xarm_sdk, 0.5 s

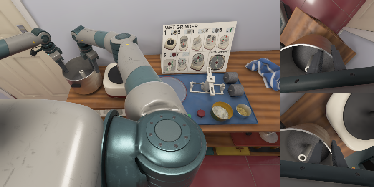R 684 136 66, -1 0 -100, -70 -72 1, 25. L 688 349 67, 0 0 -100, 70 72 0, 25. Base. Camera 26 -210 767, 55 6 -83, 1 -100 -6
right.set_servo_cartesian([684.0, 136.0, 66.4, 179.7, 0.6, -44.1])
right.set_gripper_position(164)
left.set_servo_cartesian([688.3, 349.4, 66.7, 179.8, 0.0, 135.8])
left.set_gripper_position(163)
base.move(0.0, 0.0, 0.0)

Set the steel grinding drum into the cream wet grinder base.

right.set_servo_cartesian([689.2, 130.8, 157.1, 180.0, 0.1, -47.1])
right.set_gripper_position(0)
left.set_servo_cartesian([684.6, 343.9, 156.8, 180.0, 0.0, 133.0])
left.set_gripper_position(0)
